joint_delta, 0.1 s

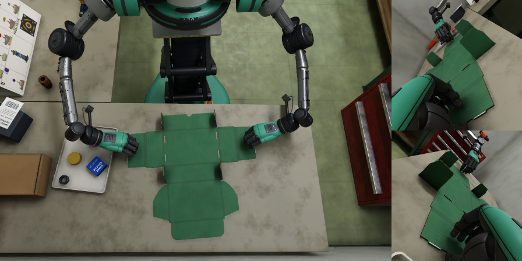R joints 36 54 -33 81 111 -71 -89, 496 -259 21, 13 27 -96, 5 96 27, 24, tips 14 27 124, 21 66 125, 4 66 125, -12 67 122, -28 69 109. L joints 30 47 -23 84 101 -74 -84, 496 232 21, 13 -26 -96, -6 96 -27, 23, tips 14 -27 125, 21 -66 126, 4 -66 125, -12 -66 122, -28 -69 109. Torso joints 235. Base. Camera 831 -54 1111, -33 5 -94, 7 100 3

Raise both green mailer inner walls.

R495487500499503507498502t501499501i500500500r500499500l500500500 L499486499496505503497501t501500500i500500500m500500500l500501500 B500500500
